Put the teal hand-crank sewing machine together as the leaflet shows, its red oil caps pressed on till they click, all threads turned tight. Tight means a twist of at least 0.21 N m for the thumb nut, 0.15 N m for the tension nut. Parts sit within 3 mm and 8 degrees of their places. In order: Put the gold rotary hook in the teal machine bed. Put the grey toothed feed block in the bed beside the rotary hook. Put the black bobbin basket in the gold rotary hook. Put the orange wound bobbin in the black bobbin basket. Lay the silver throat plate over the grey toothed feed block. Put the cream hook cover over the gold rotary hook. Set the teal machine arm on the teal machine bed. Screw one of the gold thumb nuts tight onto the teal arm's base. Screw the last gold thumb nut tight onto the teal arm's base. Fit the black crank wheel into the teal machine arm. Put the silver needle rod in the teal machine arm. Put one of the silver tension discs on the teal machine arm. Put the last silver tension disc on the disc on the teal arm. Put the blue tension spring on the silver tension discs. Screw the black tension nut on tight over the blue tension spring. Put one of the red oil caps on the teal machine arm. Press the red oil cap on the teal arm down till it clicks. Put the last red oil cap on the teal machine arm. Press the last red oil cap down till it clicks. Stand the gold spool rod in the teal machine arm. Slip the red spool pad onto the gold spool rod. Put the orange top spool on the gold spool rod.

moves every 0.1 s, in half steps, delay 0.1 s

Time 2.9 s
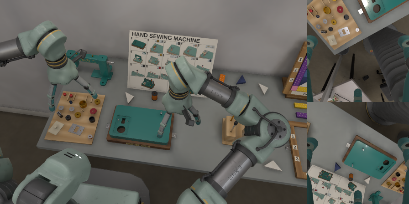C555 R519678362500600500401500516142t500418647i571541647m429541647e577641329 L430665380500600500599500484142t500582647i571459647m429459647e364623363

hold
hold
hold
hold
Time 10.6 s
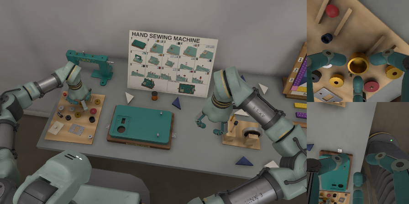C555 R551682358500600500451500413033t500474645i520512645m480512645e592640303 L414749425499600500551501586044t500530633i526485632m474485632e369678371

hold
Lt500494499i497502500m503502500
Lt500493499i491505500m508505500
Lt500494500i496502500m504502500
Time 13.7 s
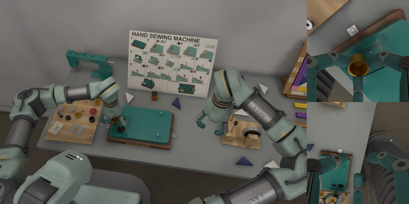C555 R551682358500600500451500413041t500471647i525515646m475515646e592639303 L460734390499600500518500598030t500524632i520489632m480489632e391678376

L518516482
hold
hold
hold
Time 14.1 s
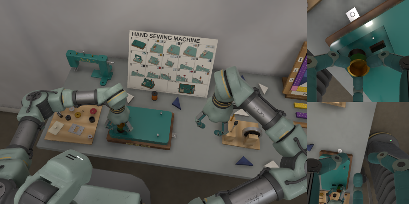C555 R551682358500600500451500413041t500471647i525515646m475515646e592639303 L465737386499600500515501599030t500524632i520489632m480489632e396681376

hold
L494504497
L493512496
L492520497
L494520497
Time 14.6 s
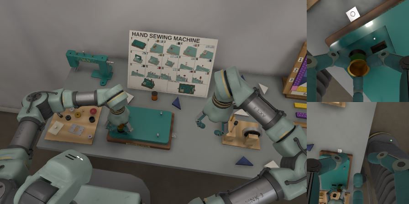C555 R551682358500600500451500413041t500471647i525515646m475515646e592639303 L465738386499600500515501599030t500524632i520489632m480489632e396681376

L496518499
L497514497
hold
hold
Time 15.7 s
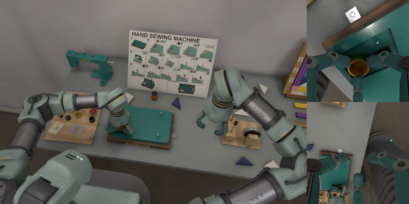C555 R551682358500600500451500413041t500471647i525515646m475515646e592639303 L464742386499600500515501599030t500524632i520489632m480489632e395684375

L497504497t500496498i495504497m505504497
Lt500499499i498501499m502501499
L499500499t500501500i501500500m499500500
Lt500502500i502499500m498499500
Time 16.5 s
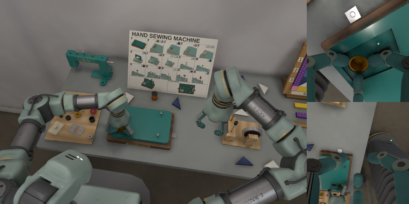C555 R551682358500600500451500413041t500471647i525515646m475515646e592639303 L464743386499600500515501599037t500528632i523488632m477488632e395685375

hold
Lm499499500
Lt500500501
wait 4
L497490497
L496482499t500495500i497502501m503501501
L486476503501498499500i496502501m504502501
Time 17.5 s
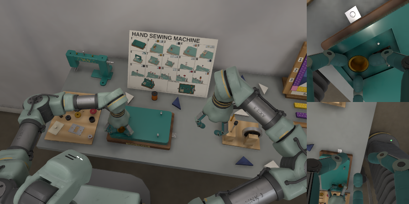C555 R551682358500600500451500413041t500471647i525515646m475515646e592639303 L464743386499600500515501599041t500529633i525486632m475486632e395685375

L469474508501494499500i496502500m504502500
L441474517500484500500t500500499i498501499m502501499
L414474524500472500500t500498498i496502497m504502497
L387478531500460500500t500501499i499501499m502501499
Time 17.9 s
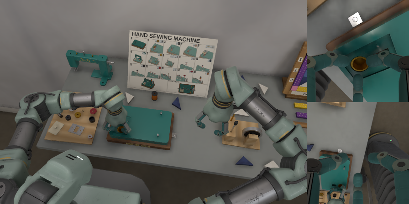C555 R551682358500600500451500413041t500471647i525515646m475515646e592639303 L461739387499600500512500599033t500524633i521488633m478488633e392683375

L370482536500452500500t500498499i496503498m505502498
L360486541500450500500t500496498i493504497m507504497e388500467
L356490542500448500500t500500501i500500501m500500501
L356492542500448500500t500500501i503498502m497499502
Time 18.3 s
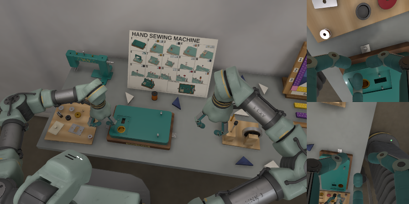C555 R551682358500600500451500413041t500471647i525515646m475515646e592639303 L443737392499600500489500599025t500523631i517490630m483490630e376681372

L354494541500448500500t500502502
L354496541500448500500
L356498542503448500500m499499501
L356502542503448500500
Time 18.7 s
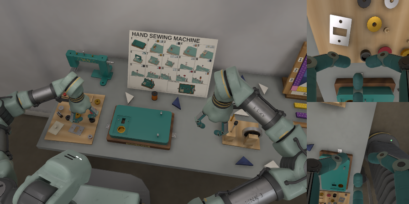C555 R551682358500600500451500413041t500471647i525515646m475515646e592639303 L420736399500600500462500592029t500523632i520489632m481489632e359681365

L358506539501448501500
L370510536500454500500
L387512531500460500500
L416512524500472500500
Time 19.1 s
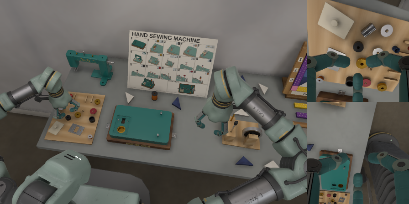C555 R551682358500600500451500413041t500471647i525515646m475515646e592639303 L399737406500600500438500578030t500523632i520489632m480488633e347680358

L443512517
L469508508
hold
hold
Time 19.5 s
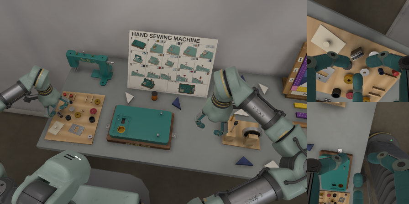C555 R551682358500600500451500413041t500471647i525515646m475515646e592639303 L387739410500600500429500570030t500523632i520489632m480488633e343680354

hold
hold
L500506497
L501516499
L501532499
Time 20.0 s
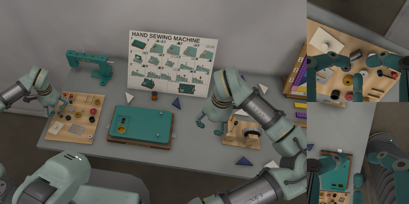C555 R551682358500600500451500413041t500471647i525515646m475515646e592639303 L387740410500600500429500570030t500523632i520489632m480488633e343681354

L503540500
L501540499
L501534499
L500526497
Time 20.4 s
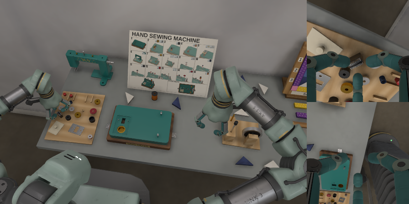C555 R551682358500600500451500413041t500471647i525515646m475515646e592639303 L387746410500600500429500570030t500523632i520489632m480488633e344683354

L500518497t500495500i497502500m504502500
L500512497i496502500m504503500
L499506499t500495500m504503500
Lt500496500i496502500m504503500
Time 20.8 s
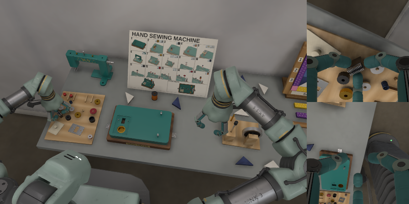C555 R551682358500600500451500413041t500471647i525515646m475515646e592639303 L387749410500600500429500570023t500519632i518490632m483490633e345685354

L499500499i496502500m504502500
Lt500497500i496502500
Lt500499499i497502499m504502498
Lt500493495i489506492m512506491
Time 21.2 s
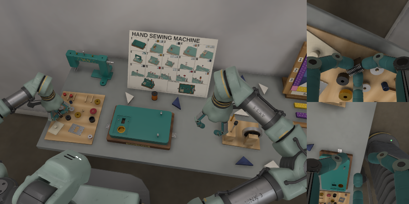C555 R551682358500600500451500413041t500471647i525515646m475515646e592639303 L387750410500600500429500570016t500516632i514492633m486492633e345686354

Lt500487490i482510484m519511483
Li481510484m520511483
Lt500490494i482508486m519509485
Lt500494497i484505489m517505488
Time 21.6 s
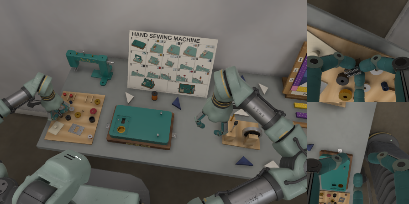C555 R551682358500600500451500413041t500471647i525515646m475515646e592639303 L387750410500600500429500570010t500511629i514495631m486496632e345686354

L500492497t500498500i485502490m516502490
L503484497t500502502i487500492m513499492
L510472496500502500500t500505503i489498494m511497494
L521462496500504500500t500504502i493499497m507498497
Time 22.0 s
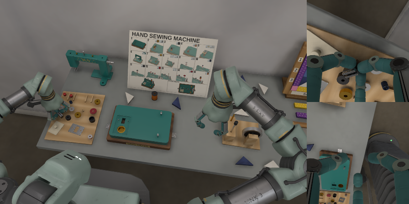C555 R551682358500600500451500413041t500471647i525515646m475515646e592639303 L387749410500600500429500570009t500509628i514496631m487498631e345685354

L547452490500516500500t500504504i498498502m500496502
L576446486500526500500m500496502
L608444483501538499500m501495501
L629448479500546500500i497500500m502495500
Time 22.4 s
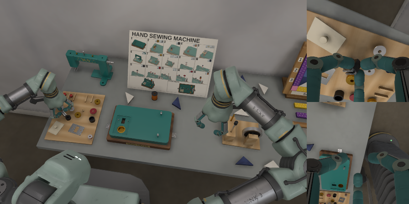C555 R551682358500600500451500413041t500471647i525515646m475515646e592639303 L395742409500600500435500576013t500514632i514492634m486495633e346682356

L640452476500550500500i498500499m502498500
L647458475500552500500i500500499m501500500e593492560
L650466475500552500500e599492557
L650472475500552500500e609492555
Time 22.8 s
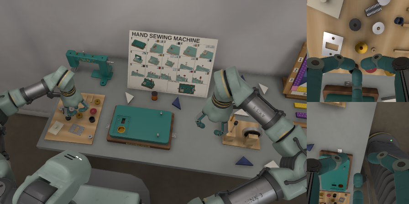C555 R551682358500600500451500413041t500471647i525515646m475515646e592639303 L416735406500600500457500590012t500514633i511493633m488492633e357679364

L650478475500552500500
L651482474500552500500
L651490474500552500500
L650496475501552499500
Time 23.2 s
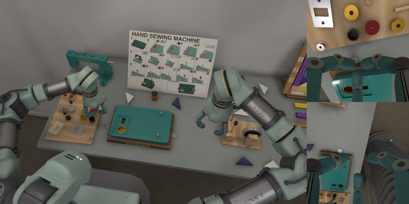C555 R551682358500600500451500413041t500471647i525515646m475515646e592639303 L440732402500600500484500599012t500514633i512493633m488492633e374678372

L636508478501548499500
L616516481501540499500
L583522485500528500500
L554524489
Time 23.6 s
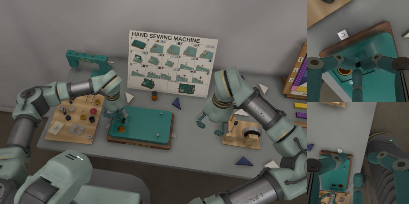C555 R552682358500600500451500413041t500471647i525515646m475515646e592639303 L461733399500600501509500600012t500514633i512493633m488492633e393677377

hold
L510508496500502497500
hold
hold
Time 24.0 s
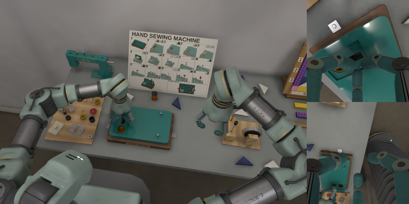C555 R551682358500600500451500413041t500471647i525515646m475515646e592639303 L467736398500600500514500599012t500514633i512493633m488492633e399678377

L497498497
hold
hold
hold
L496498499
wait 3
L489492500500498500500t500504500i503498500m496499500
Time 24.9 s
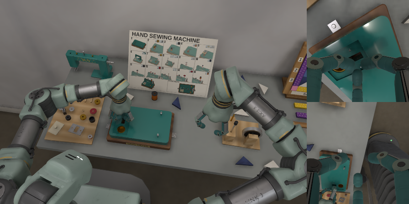C555 R551682358500600500451500413041t500471647i525515646m475515646e592639303 L467736398500600500514500599012t500514633i512493633m488492633e399679377

L477486503500494500500t500507500i506497500m494497500
L460482506500484500500
L448482507500474500500
L434486510500464500500e451508493
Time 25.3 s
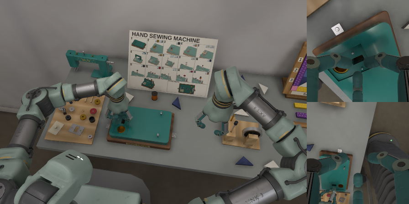C555 R551682358500600500451500413041t500471647i525515646m475515646e592639303 L463735399500600500510500600024t500520633i517490632m483490633e397678377

L424488511500454500500
L417492512500450500500
L415494514500446500500
R497498497 L414496515500446500500
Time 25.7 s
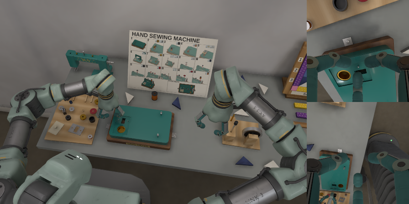C555 R551682358500600500451500413041t500471647i525515646m475515646e592639303 L452734401500600500486500599026t500521633i518490633m482489633e387679375

L414496515500446500500
L412498514500446500500
L414500512500446500500
L414500512500446500500
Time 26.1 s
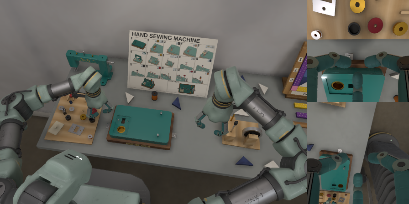C555 R551682358500600500451500413041t500471647i525515646m475515646e593639303 L439733404500600500458500591026t500521633i518490633m482489633e377680373

L415502514500446500500
L412502514499446501500
L412504514499446501500e448496479
L412504514499446501500
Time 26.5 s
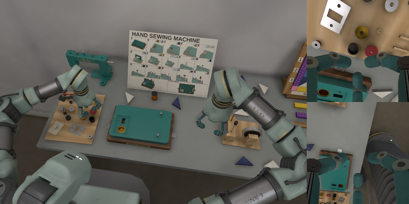C555 R551682358500600500451500413041t500471647i525515646m475515646e593639303 L426734406500600500433500574026t500521633i518490633m482489633e367682369

L415506514500446500500
L415506514500446500500
L415506514500446500500
L414508512501446501500
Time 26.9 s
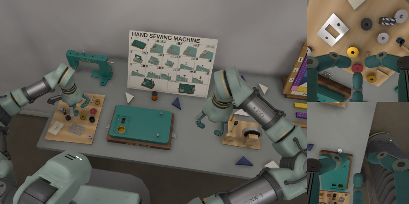C555 R551682358500600500451500413041t500471647i525515646m475515646e592640303 L412735409500600499414500552026t500521633i518490633m482489633e359681365

L415510514501448501500
L422512513501452501500
L431512510500458500500
L443512508500468500500
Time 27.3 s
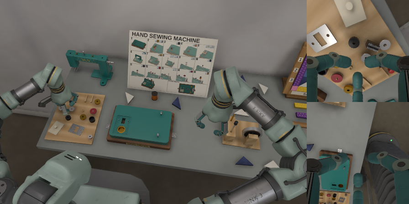C555 R551682358500600500451500413041t500471647i525515646m475515646e592640303 L400737411500600500404500526026t500521633i518490633m482489633e352683360

L458512506500480500500
L473510501
L486504500
hold
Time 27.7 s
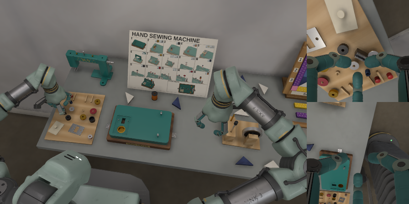C555 R551682358500600500451500413041t500471647i525515646m475515646e592640303 L393739412500600500401500515026t500521633i518490633m482489633e349684358

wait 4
L503498497
hold
hold
hold
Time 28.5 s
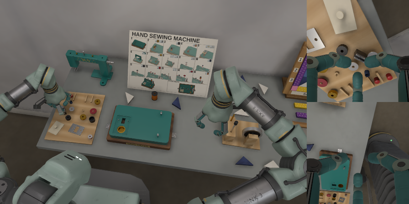C555 R551682358500600500451500413041t500471647i525515646m475515646e592640303 L393739412500600500401500515026t500521633i518490633m482489633e349684357

hold
L500506500
L500514500
L501530501
L500540500
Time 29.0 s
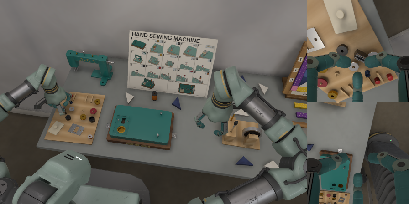C555 R551682358500600500451500413041t500471647i525515646m475515646e592640303 L393740412500600500401500515026t500521633i518490633m482489633e349684358

L500540500
L499532499
L499524499
L500518497t500495500i496502500m504503500
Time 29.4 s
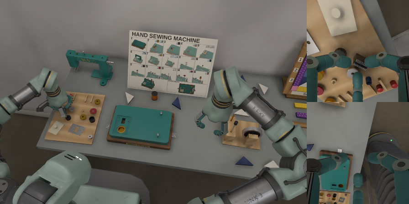C555 R551682358500600500451500413041t500471647i525515646m475515646e592640303 L393747413500600500401500515026t500521633i518490633m482489633e350688357

L500512497t500494500i496503500m505503500
L500508497i496503500
Lt500499499i498501499m503502498
Lt500494495i491505493m510506492
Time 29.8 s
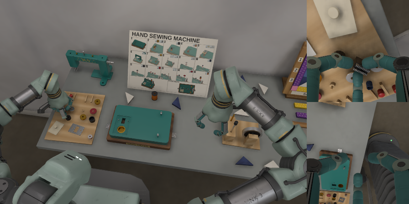C555 R551682358500600500451500413041t500471647i525515646m475515646e592640303 L393749413500600500401500515017t500516633i515492633m486492633e350689357

Lt500489491i485509487m516510486
Lt500486491i484509487m517511485
Lt500488492i488507491m514511488
Li492505495m512513488
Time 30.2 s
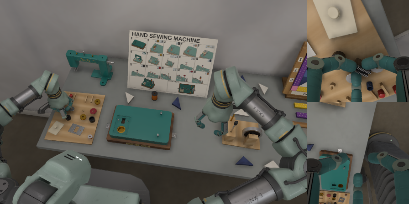C555 R551682358500600500451500413041t500471647i525515646m475515646e592640303 L393749413500600500401500515010t500516632i508495628m490490631e350689357

Lt500489492i497502500m509514490
Lt500491494i502498504m504514493
L500500500t500494496m504507496
Lt500498499i500499500m501504499
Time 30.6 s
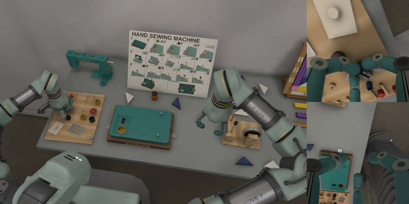C555 R551682358500600500451500413041t500471647i525515646m475515646e592640303 L393749413500600500401500515006t500515632i505498626m493489630e350689357

Lt500501500i499501497m499500500
Lt500503500i500500497m498499500
Lt500504500i502499498m496498500
Lt500505500i504498500m495498500
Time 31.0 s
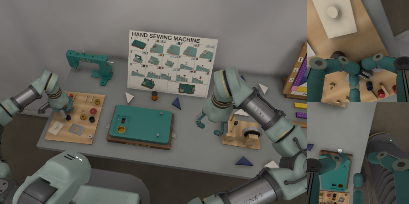C555 R551682358500600500451500413041t500471647i525515646m475515646e592640303 L393750413500600500401500515008t500516632i505497625m493489630e350689357

Lt500505500i510494504m491498501
Li510494506m491500502
Li510494506
Li506496504m495501501
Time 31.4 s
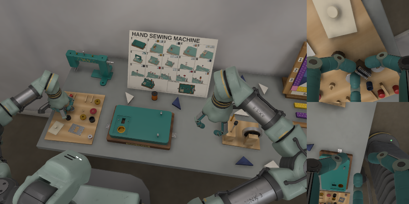C555 R551682358500600500451500413041t500471647i525515646m475515646e592640303 L393750413500600500401500515022t500522632i513493628m485487631e350689357

Lt500501501m497501501
hold
Li501499501
Li501499501
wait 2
L499496499500502500500t500498499i498501499m502501499
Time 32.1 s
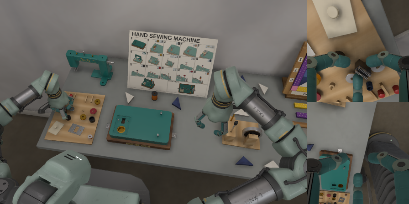C555 R551682358500600500451500413041t500471647i525515646m475515646e592640303 L393750413500600500401500515030t500523633i519489633m480488632e350689357

L499498499500504500500t500495498i495503498m505503498
L499498501501512501500t500498499i498501499m501501499
L500498503501518501500t500497499i497502499m503502499
L500498506501522501500t500501501i502499501m498499501
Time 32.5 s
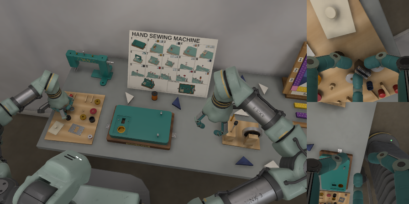C555 R551682358500600500451500413041t500471647i525515646m475515646e592640303 L393750413499600500402499518023t500520632i517490631m483490631e350689357

L500498506500522500500
L500498503500518500500
L500498503500514500500
Lt500501500
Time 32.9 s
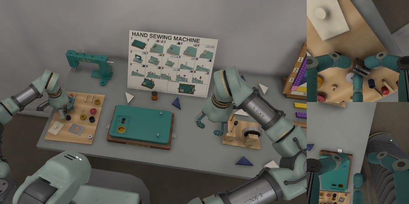C555 R551682358500600500451500413041t500471647i525515646m475515646e592640303 L393750414499600500404499529026t500521632i518489632m481489632e351688358

hold
hold
Lt500496500i497502500m503502500
Lt500495500i496502500m504502500
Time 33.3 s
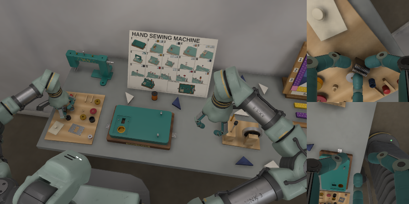C555 R551682358500600500451500413041t500471647i525515646m475515646e592640303 L393750415499600500405499532027t500521632i518489632m481489632e351688358

hold
Lt500496500i496502500m504502500
Lt500500499i499501499m501501499
Lt500498499i496503498m504503498
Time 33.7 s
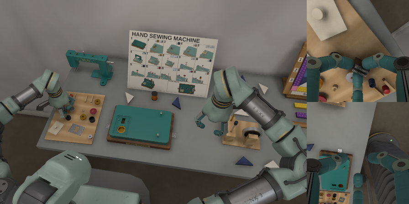C555 R551682358500600500451500413041t500471647i525515646m475515646e592640303 L393750415499600500405499531017t500516632i514492632m485491632e351688358

Lt500497498i496503497m504503497
Lt500498499i498501499m502501499
Li498501499m502502499
Lm503502499
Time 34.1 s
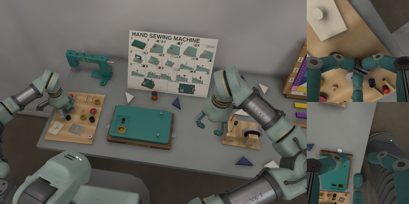C555 R551682358500600500451500413041t500471647i525515646m475515646e592640303 L393750415499600500405499531015t500516632i513493631m486492632e351688358

Lt500497499i497502499m504503498
hold
hold
L500490497t500496498
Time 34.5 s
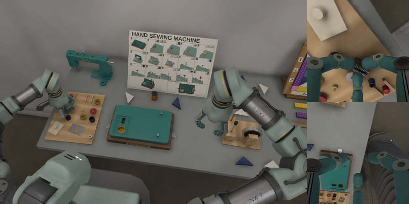C555 R551682358500600500451500413041t500471647i525515646m475515646e592640303 L393750415499600500405499531014t500516632i512493632m487492632e351688358

L500484497
L507476496
L518472493501502499500i497501498m504504497
L542466486500506500500
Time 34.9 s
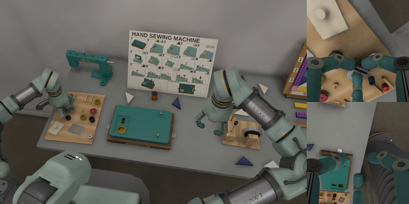C555 R551682358500600500451500413041t500471647i525515646m475515646e592640303 L394748414499600500405499531014t500516632i511494631m487491632e351687358

L568462478500510500500
L596456472500514500500m505505496
L617454468500516500500t500496497
L632456465500518500500e568482545
